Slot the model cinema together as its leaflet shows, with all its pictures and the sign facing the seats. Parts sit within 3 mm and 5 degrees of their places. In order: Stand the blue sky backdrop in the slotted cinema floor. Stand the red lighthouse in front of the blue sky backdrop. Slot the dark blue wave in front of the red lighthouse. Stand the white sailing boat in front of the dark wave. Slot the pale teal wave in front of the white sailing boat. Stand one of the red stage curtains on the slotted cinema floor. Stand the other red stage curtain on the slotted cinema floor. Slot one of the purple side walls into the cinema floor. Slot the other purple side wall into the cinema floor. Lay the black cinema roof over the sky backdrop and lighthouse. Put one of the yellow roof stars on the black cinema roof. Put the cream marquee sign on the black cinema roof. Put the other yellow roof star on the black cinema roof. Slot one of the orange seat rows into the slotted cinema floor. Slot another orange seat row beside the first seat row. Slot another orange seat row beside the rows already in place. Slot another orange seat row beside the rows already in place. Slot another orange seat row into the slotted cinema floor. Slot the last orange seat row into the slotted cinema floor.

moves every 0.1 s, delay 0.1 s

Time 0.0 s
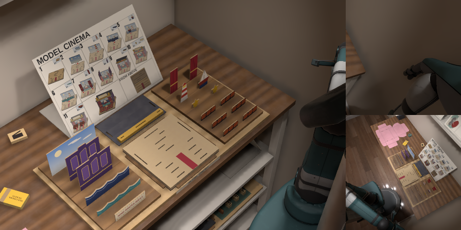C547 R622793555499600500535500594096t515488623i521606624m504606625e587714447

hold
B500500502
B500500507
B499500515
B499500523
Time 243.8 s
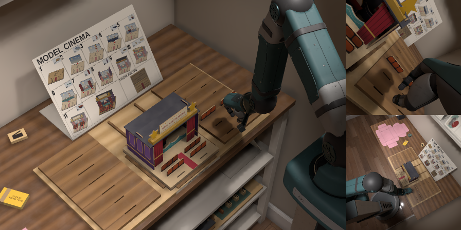C547 R548827550515596522435493575005t515532624i516561625m506543574e566690507

hold
hold
hold
hold
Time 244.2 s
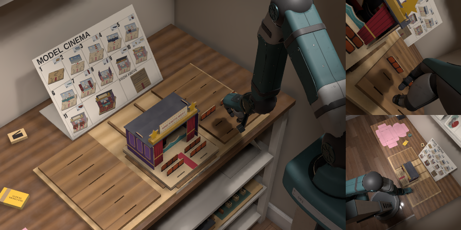C547 R548827549516596522435493575005t515532624i516561625m506543574e566690507

hold
hold
R491500506500499500500
R481501514500497500500
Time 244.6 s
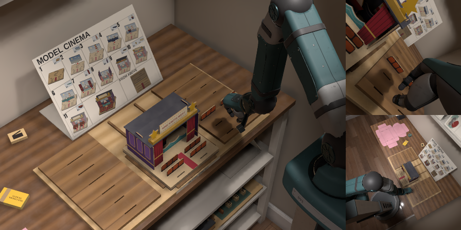C547 R548827549516596522435493575005t515532624i516561625m506543574e566690507

R468502523500495500500
R460502528500494500500
R460501528500495500500
R466502523500496500500
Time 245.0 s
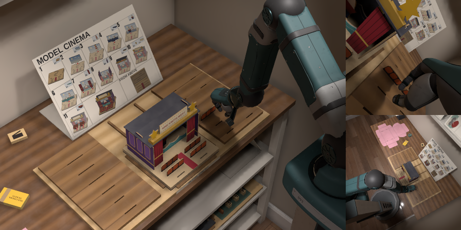C547 R536827558515596523430494571005t515532624i516561625m506543574e561693507

R479510513
R490517505t500505500i500495500
R497518501
R499513500t500505500i500495500
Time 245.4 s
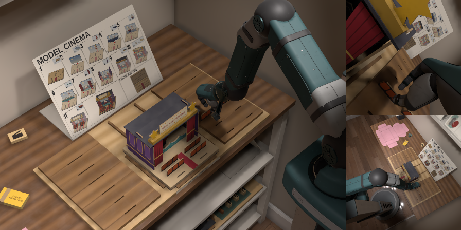C547 R527831564514596523428494569004t515533624i516561626m506543574e557699508

Rt500505500i501495500
R500502499t500505500i501495500
Rt500505500i501495500
Rt500501499i500497499
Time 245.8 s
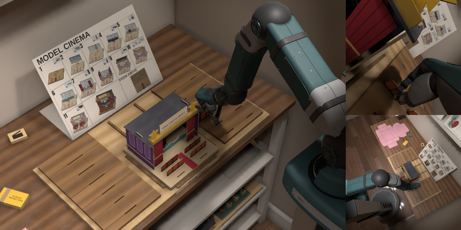C547 R526835564514596523428494569000t515539625i516555626m506543574e556702509

Rt501505498i501494498m500500499
Rt501509496i501490496m500500497
R500499500
R500491500m500500497
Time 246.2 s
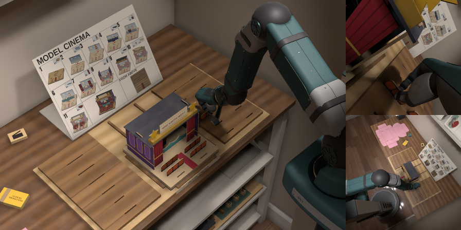C547 R526835564514596523428493569000t515539624i516553626m506543573e556702509

R501483499m500500497
R506483492t501508498m500500497
R512487483m500500497
R521492470i501492497m500500497
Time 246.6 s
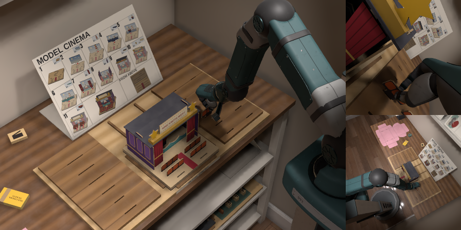C547 R528829562514596524428493569000t515539624i516553625m506544569e558695507

R528496461500501500500
R532498456500502500500m500500497
R531498457
R525498464m500500497
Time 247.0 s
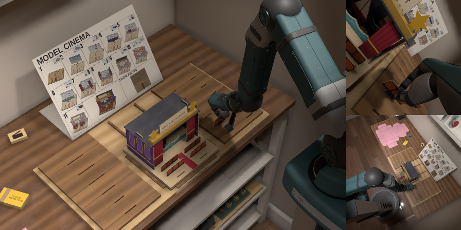C547 R538827549514596524429493570000t515540624i516553626m506544566e560691506

R518498475499501500500
R510500487499501500500
Rm500501499
hold
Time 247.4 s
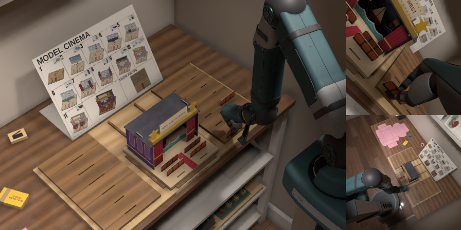C547 R545826537514596523430493571000t515540624i516553626m506544563e562689505

R501500500
hold
B507500500
B519500500
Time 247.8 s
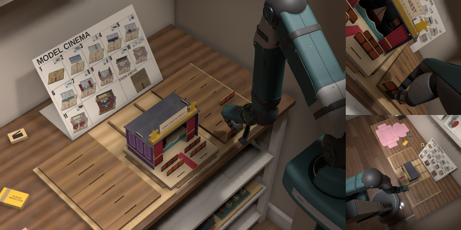C547 R546827537515596523430493571000t515540624i516553626m506545563e562689505

B534500500
B546500500
B556500500
B562500500
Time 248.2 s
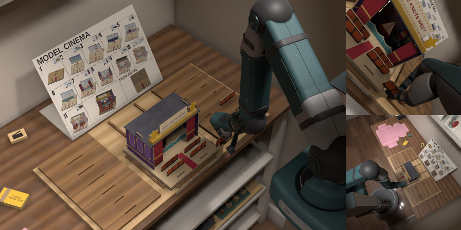C547 R534827527515596523430494571000t515540624i516553626m506545563e553689497

B565500499
B564500499
B560500500
B553500500
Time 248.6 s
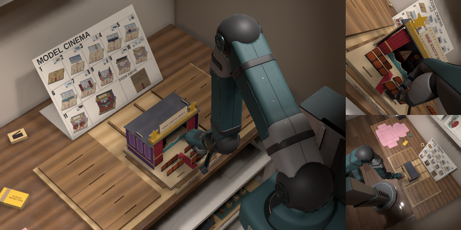C547 R515827509515596523430494571000t515540624i516553626m506545563e533689480

B543500500
B529500500
B515500500
hold
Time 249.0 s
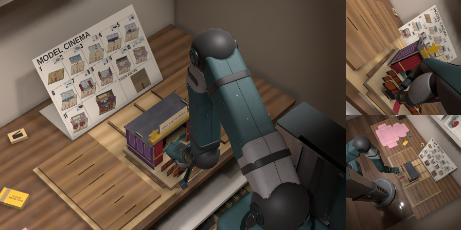C547 R503827498515596523430494571000t515540624i516553626m506545563e519689467

hold
hold
hold
R500501503501501501500
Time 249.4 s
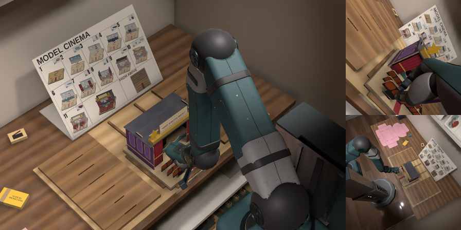C547 R503827499515596523430494571000t515540624i516553626m506545563e519689467

R501503506502501501500
R501507506
R499509503
R499507501
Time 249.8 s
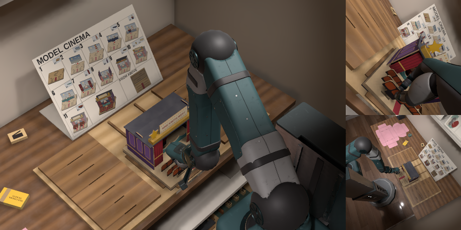C547 R503829501514596525431492572000t515540624i516553626m506545563e519692468

R500504500
R500501500
hold
hold
R500500500501500500500
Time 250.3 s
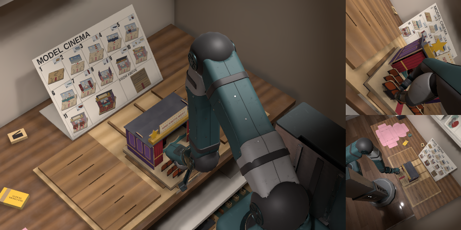C547 R503830501514596525431492572000t515540624i516553626m506545563e519693469

hold
R500501499
R500503499
R500504500
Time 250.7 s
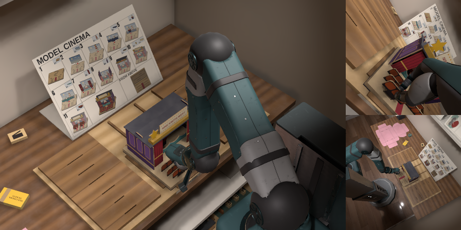C547 R503831501514596525431491572000t515540624i516553626m506545563e518694469

R500504500
hold
hold
hold
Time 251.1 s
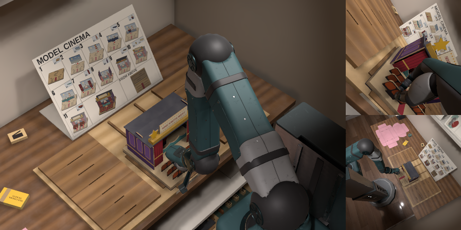C547 R503832501514596525431491572000t515540624i516553626m506545563e518695470

R500501500501500500500
R500503500502500501500
R500505500503500502500
R500506499504500502500
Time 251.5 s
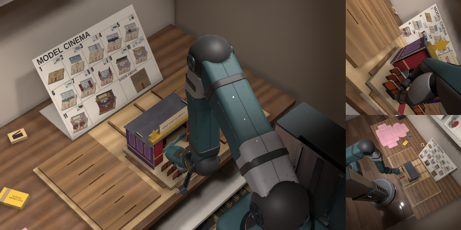C547 R503833501513595528431488571000t515540624i516553625m506545563e518697471

hold
hold
hold
Rt501506498i501495498
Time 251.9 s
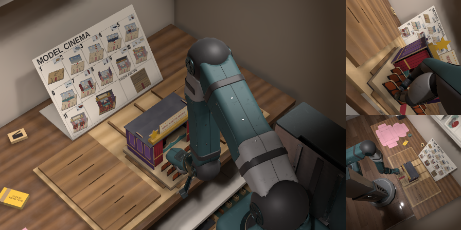C547 R503834501512595530431486571000t515540624i516553625m506545563e517699471

Rt500502499i500498499
Rt500499500i500501500
Rt500496500i500503500
Rt500495500i499505500
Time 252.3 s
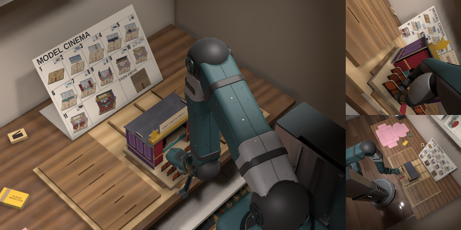C547 R503834501512595530431486571000t515538624i516555626m506545563e517699471

Rt500495500i499506500m500499505
Rt500497500i499504500m500499504
Rm500499508
R501499500
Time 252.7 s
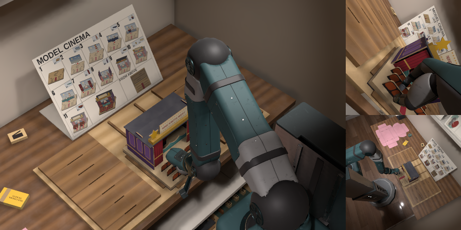C547 R503834501512595530431486571003t515534624i516560625m506544567e517699471

R501492500m500501504
R500485500t500498500i500502500m500500502
R499483501499500500500m500500502
R499487502498500499500m500500502
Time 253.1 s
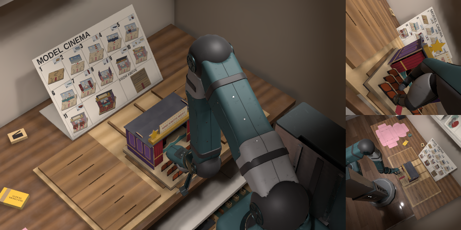C547 R503829501512595530431486571005t515532624i516561625m506544572e518694469

R495491508496500498500m500500502
R491494513494500498500
R493497510495500498500
R497498504
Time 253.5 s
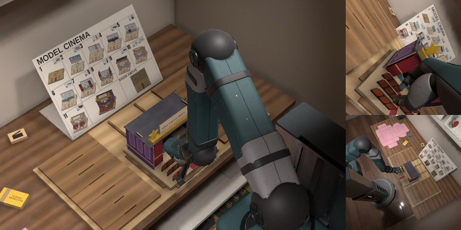C547 R501826504514596523431493572005t515532624i516562625m506544574e519689467

hold
hold
hold
B494500500
B484500500
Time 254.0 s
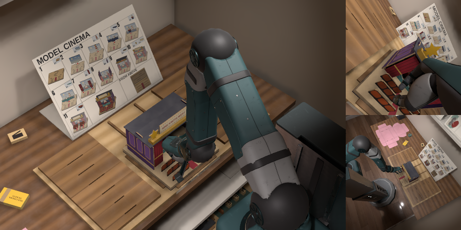C547 R500826504515596523431493572005t515532624i516562625m506544574e520689467

B472500500
B462500500
B452500500
B444500500
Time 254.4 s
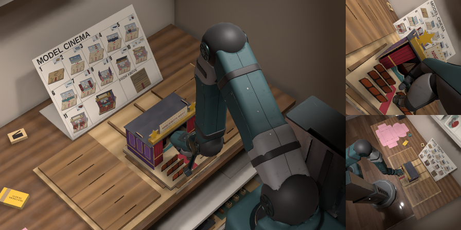C547 R508826511515596523431493572005t515532624i516562625m506544574e527689473

B437500500
B433500500
B430500500
B430500500
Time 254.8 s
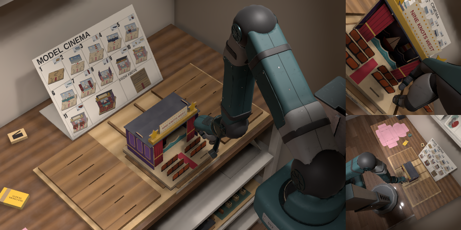C547 R527826528514596523431493572005t515532624i516562625m506544574e545689490

B432500500
B437500500
B443500500
B451500500
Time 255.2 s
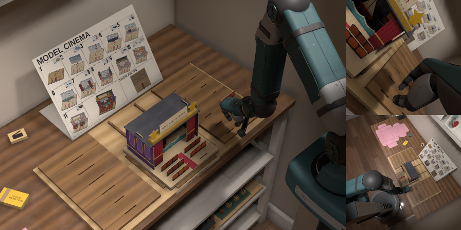C547 R548826546514596523431493572005t515532624i516562625m506544574e566689509

B460500500
B470500500
B482500500
hold
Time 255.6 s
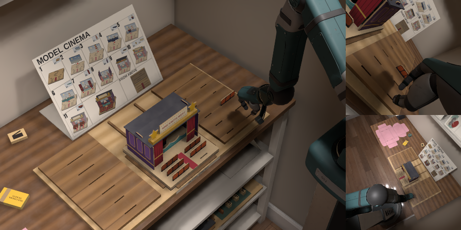C547 R561826558514596523431493572005t515532624i516562625m506544574e579689520

hold
hold
hold
hold
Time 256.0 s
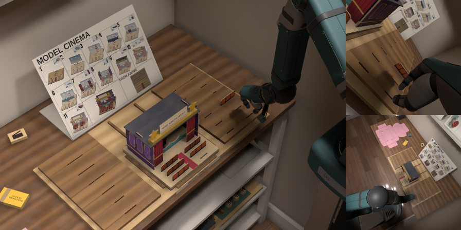C547 R561826559515596523431493572005t515532624i516562625m506544574e580689522

hold
hold
hold
R495501507
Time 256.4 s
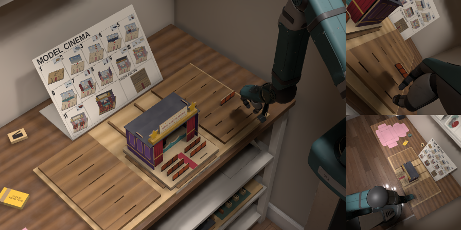C547 R562826559514596523431493572005t515532624i516562625m506544574e580689522

R489502515500499500500
R480503525
R475503533500498500500
R471504538500498500500
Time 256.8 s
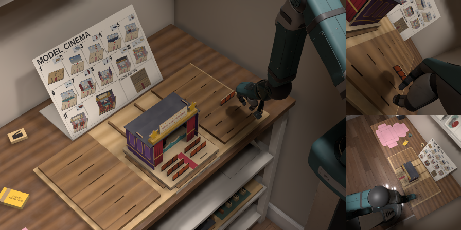C547 R557827565514596523430493571005t515532624i516562625m506544574e579690522

R471504537500498500500
R476503530
R483504521501499500500
R491509511
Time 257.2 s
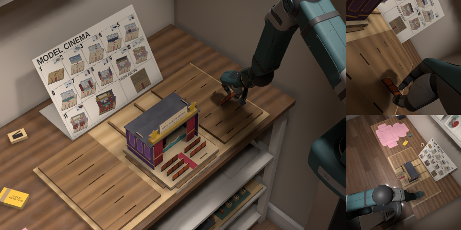C547 R545829580514596523428494569006t515532624i516562625m506544574e576697524

R496514504t500505500i500495500
R499514500
R500510500i500494500
R500506499500500500500t501504500i501494500
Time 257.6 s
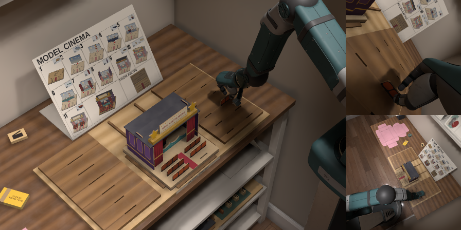C547 R544833582514596524428493569001t515535624i516559626m506544574e575701526

Rt501504500i501494500
R500500500t500504500i501495499
Rt500500499i500497499
Rt500504498i501494498m500500499
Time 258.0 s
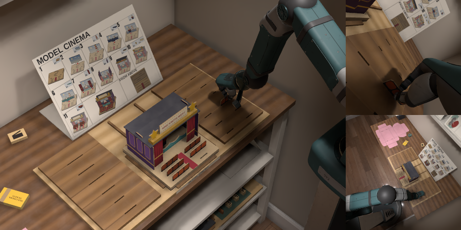C547 R544835582514596524428493569000t515538625i517553626m506544574e575703526

Rt501508497i502491497m500500497
R500498500t501509497i502491497
R500491500m500500497
R501484498m500500497
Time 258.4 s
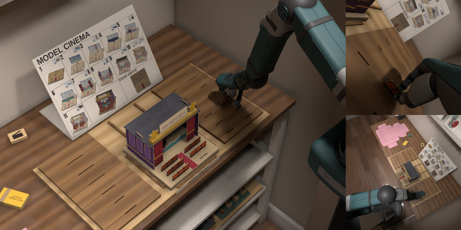C547 R544835582514596524428493569000t515539624i517552626m506544572e575702526

R506483491m500500497
R512486483t501507498m500500497
R520492471500501500500m500500497
R527495461
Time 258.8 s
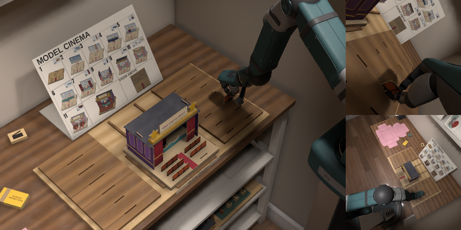C547 R546829579514596524428493569000t515539624i517552626m506544568e576696524

R530497456500502500500i500492497m500500497
R530498457
R525499465499502500500
R518498475m500501498
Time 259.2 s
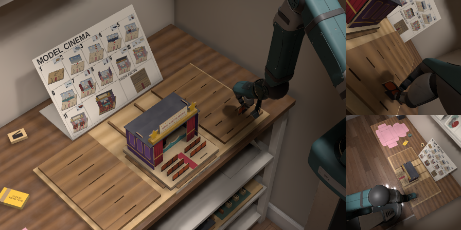C547 R558827562514596524429493570000t515539624i516552626m506544565e579690522

R510499487
hold
hold
hold
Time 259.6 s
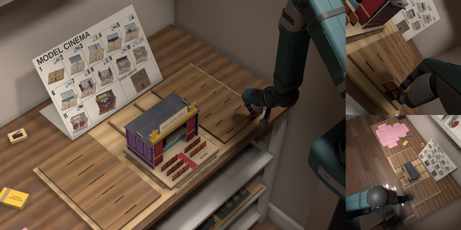C547 R563826555514596523430493571000t515539624i516552626m506545563e580689521

B501500500
B507500500
B519500500
B534500500
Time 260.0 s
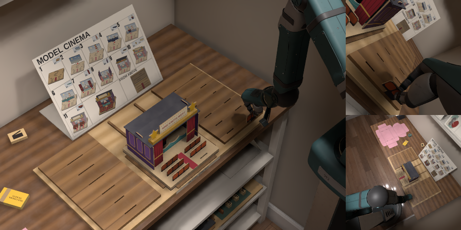C547 R562827555514596523430493571000t515539624i516552626m506545563e579689521

B547500500
R499500498 B556500500
B562500500
B564500500
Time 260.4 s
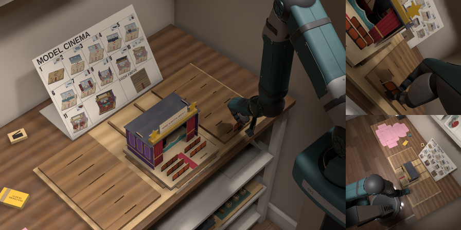C547 R549827543514596523430493571000t515539624i516552626m506545563e566689509

B563500500
B557500500
R501500501500500500500 B548500500
B536500500
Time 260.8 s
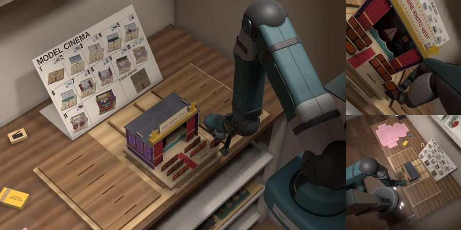C547 R528827524515596523430493571000t515539624i516552626m506545563e544689489

B523500500
hold
hold
hold
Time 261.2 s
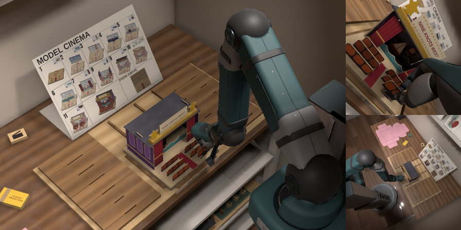C547 R522827518515596523430493571000t515539624i516552626m506545563e539689485

hold
hold
hold
hold
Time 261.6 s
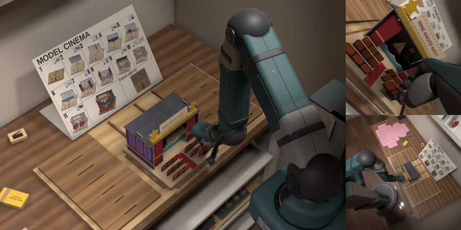C547 R522827519515596523430493571000t515539624i516552626m506545563e539689485

R500501501502502503500
R499503501504503505500
R499507501503503504500
R498510502
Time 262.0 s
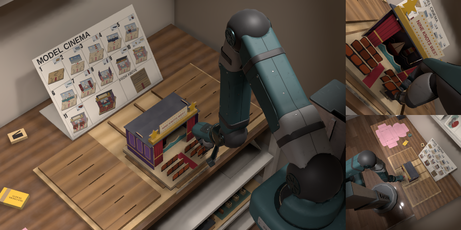C547 R522827519512596525432489573000t515539624i516552626m506545563e539691486

R499509501
R499505500
hold
hold
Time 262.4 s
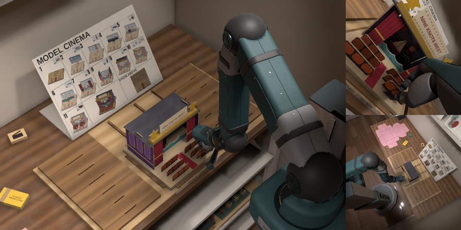C547 R521830520510596526433487573000t515539624i516552626m506545563e538694488

hold
R500500500501500500500
R499500500
R499502500
R499503500
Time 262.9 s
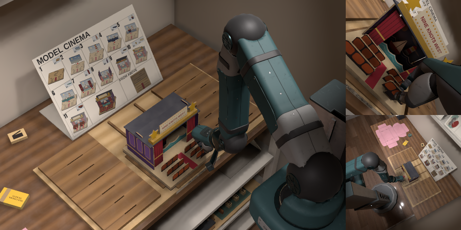C547 R521831520510596527433487573000t515539624i516552626m506545563e538695488

R500503500
R500503499
R500503499
R500502500500500500500
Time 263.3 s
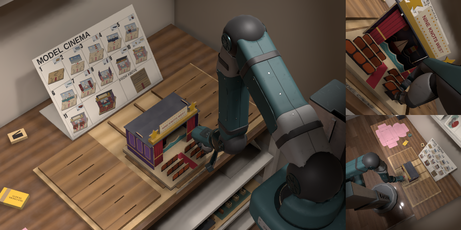C547 R521832520510596527433486573000t515539624i516552626m506545563e538696488

R500502500
hold
hold
R501499499
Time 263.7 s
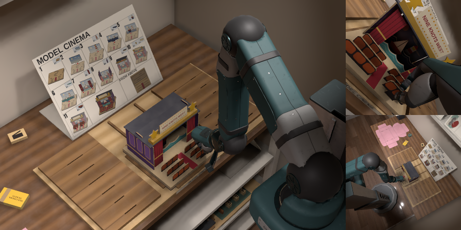C547 R521832520510596527433486573000t515539624i516552625m506545563e538696488

R500497500
R500497500t503507498i501493498
R500497500
hold
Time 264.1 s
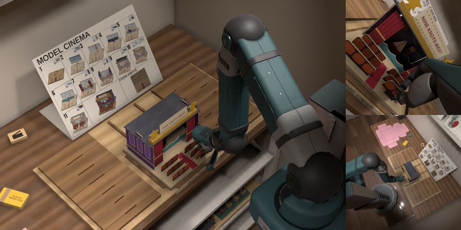C547 R521831520510596527433487573000t516539624i516552626m506545563e538695488

hold
hold
R499500500502498499500
R499500499504496497500
R499501499
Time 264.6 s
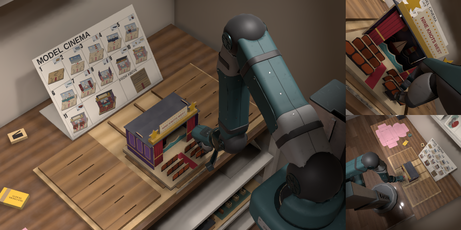C547 R521830520510596528432486572000t516539624i516552626m506545563e538695488

R500503499501498499500
R500504500
R500504500500500500500
hold
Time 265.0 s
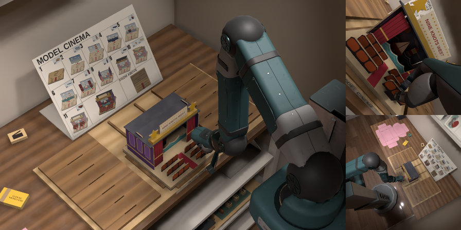C547 R521832520511595531429486569000t516539624i516552626m506545563e537697489

hold
hold
R500502499502500501500
R500503499505500502500
